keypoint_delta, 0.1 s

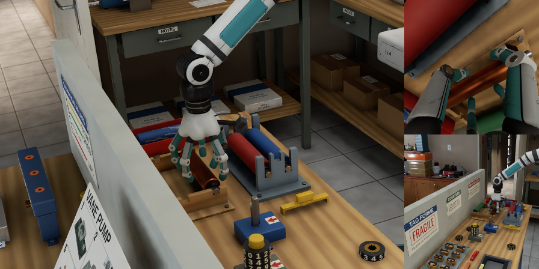R -61 791 1415, 0 100 0, -94 0 -35, 77, tips 0 -22 147, 64 -21 146, 34 48 147, -34 48 146, -64 -21 146. Base. Camera 844, -4 45 89, 100 8 0

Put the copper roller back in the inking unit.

R500505500504500501496500498t500500500i500500500m500500500r501500500l500500500
